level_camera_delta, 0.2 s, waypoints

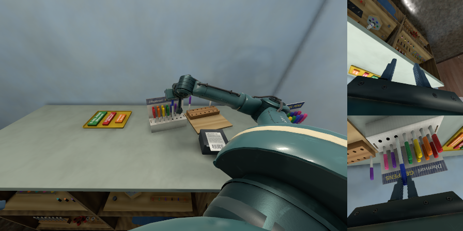R -5 288 567, -24 62 75, -95 -2 -30, 12. L -468 357 90, -21 90 37, -86 0 -50, 46. Base. Head -40 36. Camera 495, 0 58 81, 100 0 0

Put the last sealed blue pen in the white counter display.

R500506504500500500498 B500500500
